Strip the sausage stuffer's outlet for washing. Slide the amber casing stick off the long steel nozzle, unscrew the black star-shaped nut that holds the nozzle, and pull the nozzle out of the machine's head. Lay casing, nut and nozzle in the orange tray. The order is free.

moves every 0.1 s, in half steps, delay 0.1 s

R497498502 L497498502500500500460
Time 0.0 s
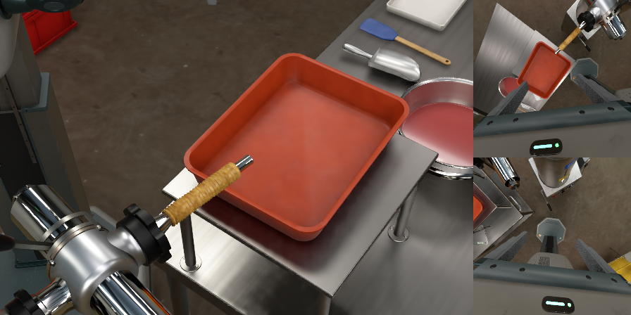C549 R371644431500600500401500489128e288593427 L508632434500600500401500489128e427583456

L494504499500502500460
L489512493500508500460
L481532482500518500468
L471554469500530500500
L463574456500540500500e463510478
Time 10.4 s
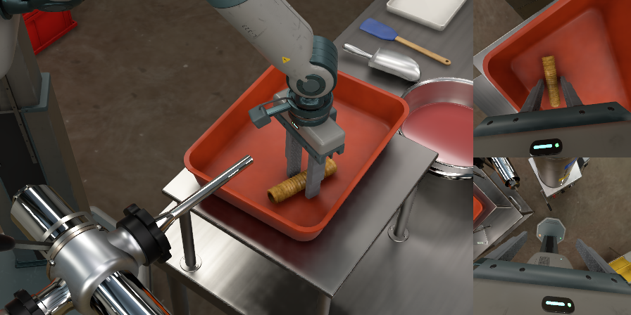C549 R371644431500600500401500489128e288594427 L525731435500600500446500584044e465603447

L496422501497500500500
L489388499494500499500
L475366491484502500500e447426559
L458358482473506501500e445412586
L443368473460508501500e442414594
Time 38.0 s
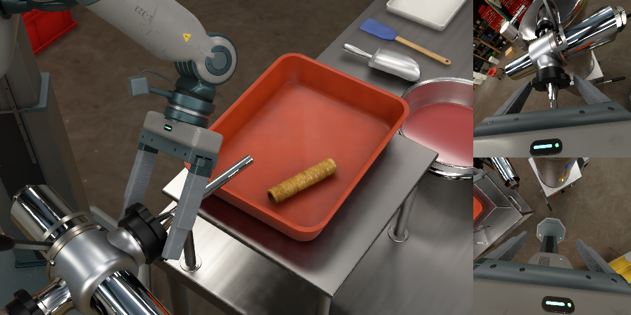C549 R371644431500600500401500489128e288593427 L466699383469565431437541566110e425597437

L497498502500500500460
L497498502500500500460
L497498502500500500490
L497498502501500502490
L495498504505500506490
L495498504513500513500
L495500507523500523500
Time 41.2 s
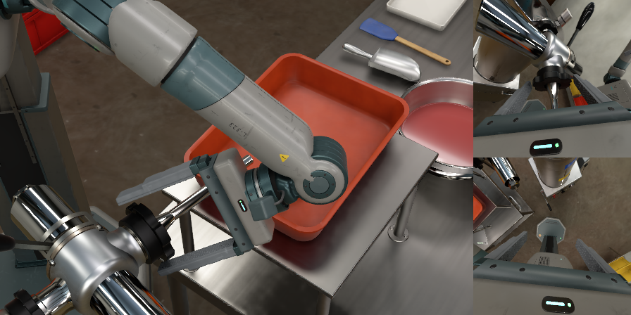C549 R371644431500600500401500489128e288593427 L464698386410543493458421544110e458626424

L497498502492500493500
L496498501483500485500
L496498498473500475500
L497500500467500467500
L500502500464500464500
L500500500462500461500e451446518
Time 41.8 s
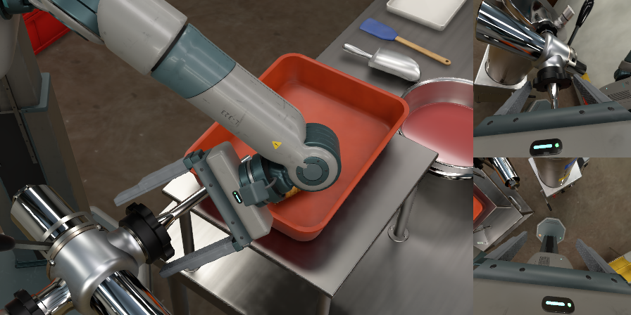C549 R371644431500600500401500489128e288593427 L464698385416552486449433554110e452619426

L502500499460500462500
L502500499459500461500
L502500499460500462500
L502500499462500461500
L502500499462500461500
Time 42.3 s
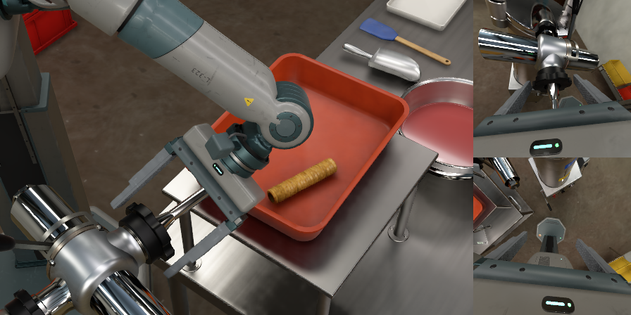C549 R372644431500600500401500489128e288594427 L464699385431566469436465568110e441608430

L502500499461500460500
L502498499459500461500
L502498499460500462500
L503496500460500462500
L503496500460500462500e466470522
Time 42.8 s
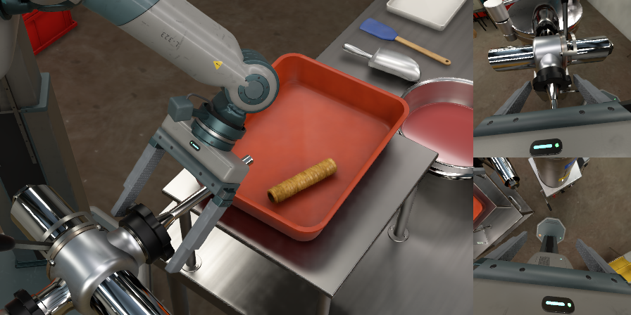C549 R371644431500600500401500489128e288594427 L465699384449570451431501573110e432600435

L502496499460500462500
L502496499463500463500
L502498499470500468500
L501498502476500476500
hold
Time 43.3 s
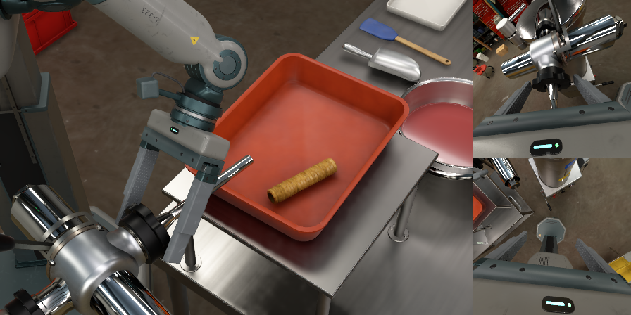C549 R371644432500600500401500489128e288594427 L466699383465566433436535568110e427596438

hold
hold
L498496501499500498460
L498496501500500500460
L497496502500500500460
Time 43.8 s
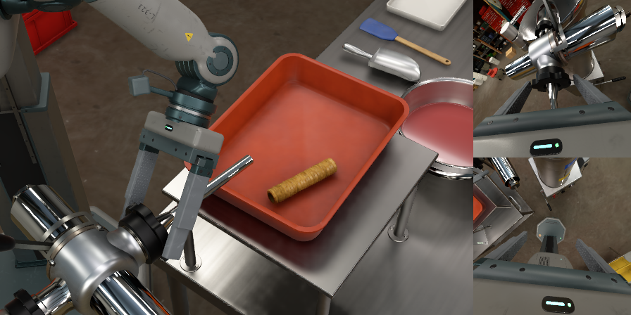C549 R371644431500600500401500489128e288594427 L466699383468564430438541566090e427596438

L497498502500500500490
L497498502501500502490
L495498504508500507490
L495498504515500513500
L494498505524500521500
L494500505531500529500
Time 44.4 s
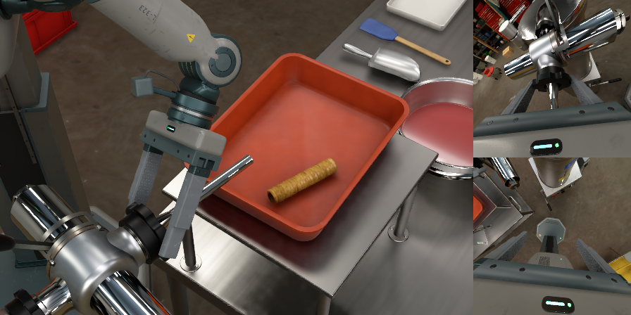C549 R371644431500600500401500489128e288594427 L466699383464567435435533569090e428596438

L493498508536500533500
L493498508538500536500
L493498508540500538500
L493498508540500538500
L493498508540500538500
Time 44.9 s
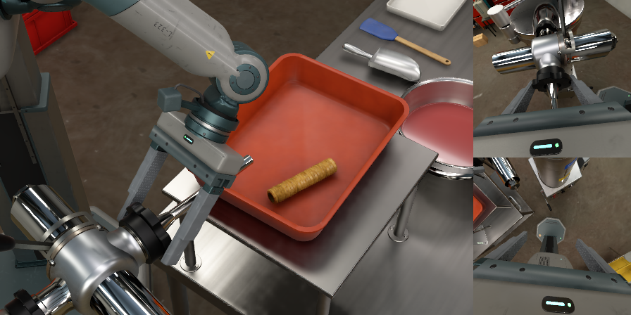C549 R371644431500600500401500489128e288594427 L465699384448571452432498573090e434601434

L493496508540500538500e553540476
L492496506540500538500e556544477
L492496506540500538500
L492496506540500538500
L495496507540500538500
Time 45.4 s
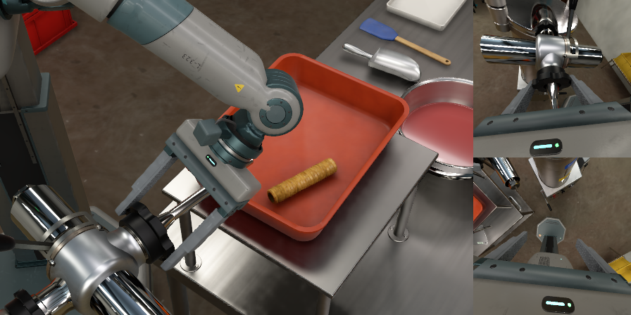C549 R372644431500600500401500489128e288593427 L465699385430565471437462567090e444609430

L495494507540500538500
L495494507540500538500
L495494507538500536500
L494494505538500536500
L495494504531500529500
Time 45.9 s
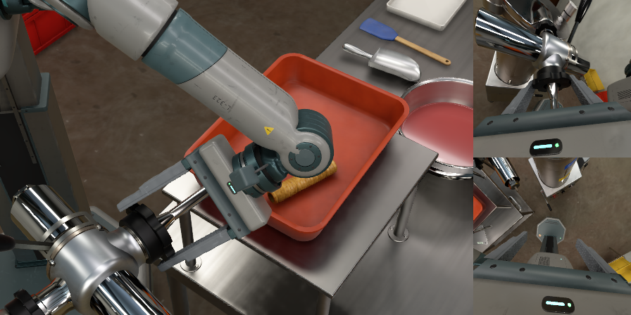C549 R371644431500600500401500489128e288593427 L464698386416553486449433554090e452618427

L495496504523500523520
L497496502513500513500
hold
hold
hold
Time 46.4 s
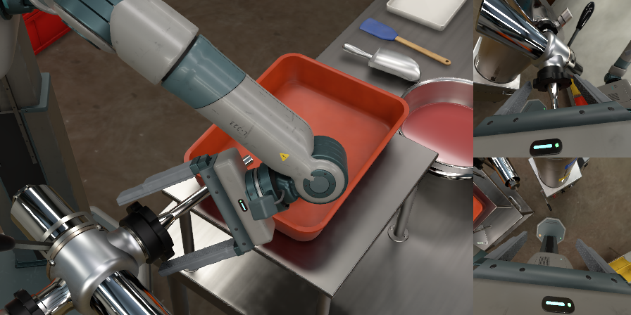C549 R372644431500600500401500489128e288593427 L464698386410543493458421545110e458625425

hold
hold
hold
L498498501493500495500
L498500501487500487500
L498500501477500477500
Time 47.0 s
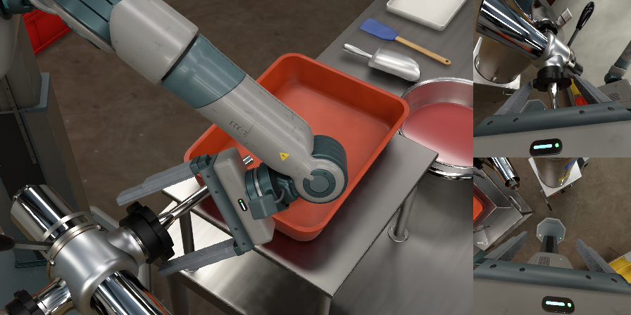C549 R372644431500600500401500489128e288594427 L464698386411545491457423547110e457624425

L497500500468498469500e463450514
L497500500462500464500
L500500500460500462500
L503500500460500462500
L502500499462500461500
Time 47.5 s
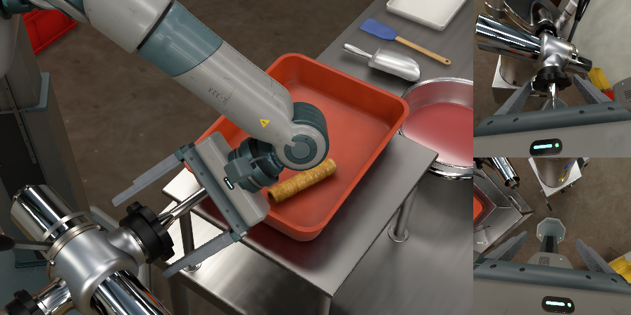C549 R371644432500600500401500489128e288593427 L464698385423560478442447562110e449614428

L502502499461500460500
L502500499461500460500
L502500499459500461500
L502498499460500462500
L502498499460500462500e457460526
